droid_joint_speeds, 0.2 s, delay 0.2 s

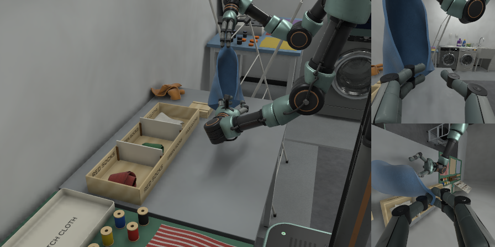R joints 21 6 100 65 -113 -66, 475 -83 371, -11 79 -61, -4 61 79, 0, tips 0 -8 146, 12 5 148, -12 5 147. L joints 7 1 56 90 -92 -28, 399 15 181, -3 -100 0, -100 3 0, 28, tips 0 23 145, 12 -22 146, -12 -23 146. Torso joints 940. Base. Camera 126 1246 800, 32 -81 -50, -93 -36 -1

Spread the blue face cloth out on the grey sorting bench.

[0.00, 0.00, 0.00, 0.00, 0.00, 0.00, 1.00, 0.000, 0.000, 0.000, 0.000, 0.000, 0.000, 0.000, 0.000, 0.000, -0.03, -0.14, 0.03, -0.10, 0.10, 0.01, 0.80, 0.000, -0.001, 0.005, 0.000, 0.000, 0.000, 0.000, 0.000, 0.000, 0.000, 0.000, 0.000, 0.00]
